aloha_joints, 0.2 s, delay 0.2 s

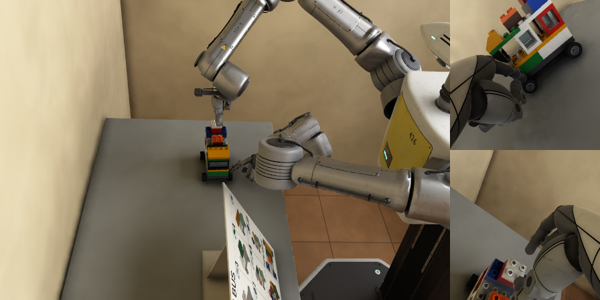R joints 115 57 -122 101 -87 87 -34, 568 -291 172, 4 0 -100, 3 -100 1, 22, tips 15 24 123, 17 77 123, 7 47 79, -11 44 70. L joints 92 -2 -95 101 -147 102 -58, 457 -178 13, 35 2 -94, -94 5 -35, 0, tips 27 -85 102, 32 -119 131, 5 -44 70, -11 -41 63. Torso joints 614. Base. Camera 641 878 1076, -7 -75 -66, -100 4 6
[1.599, -0.030, -1.660, 1.754, -2.559, 1.777, -1.014, 0.00, 0.027, -0.085, 0.102, 0.032, -0.119, 0.131, 0.005, -0.044, 0.070, -0.011, -0.041, 0.063, 2.014, 0.986, -2.132, 1.771, -1.524, 1.515, -0.587, 0.21, 0.015, 0.024, 0.123, 0.017, 0.077, 0.123, 0.007, 0.047, 0.079, -0.011, 0.044, 0.070, 0.614, 0.000, 0.000, 0.000]

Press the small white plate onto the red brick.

[1.598, -0.028, -1.659, 1.751, -2.555, 1.771, -1.018, 0.00, 0.027, -0.085, 0.102, 0.031, -0.116, 0.132, 0.006, -0.043, 0.069, -0.011, -0.041, 0.063, 2.032, 0.997, -2.126, 1.769, -1.514, 1.533, -0.605, 0.21, 0.015, 0.024, 0.123, 0.017, 0.077, 0.123, 0.007, 0.047, 0.080, -0.011, 0.043, 0.071, 0.614, 0.000, 0.000, 0.000]
